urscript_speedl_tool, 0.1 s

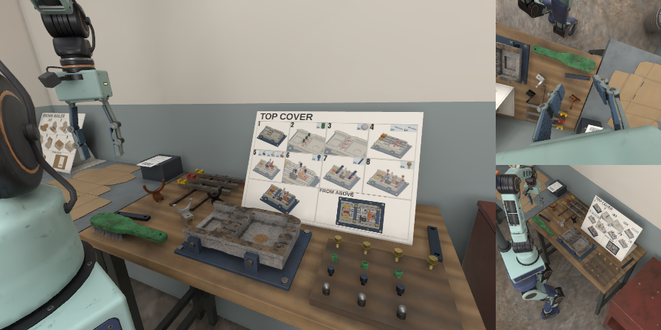R -372 153 593, 0 100 -1, -100 0 -10, 69. Base. Camera 360, -2 34 94, 100 6 0

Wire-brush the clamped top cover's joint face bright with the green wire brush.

speedl(in_tool([0.043, 0.034, 0.175, 0.02, 0.00, -1.95]), a=5)
rq_move(133)
set_base([0.000, 0.000, 0.00])
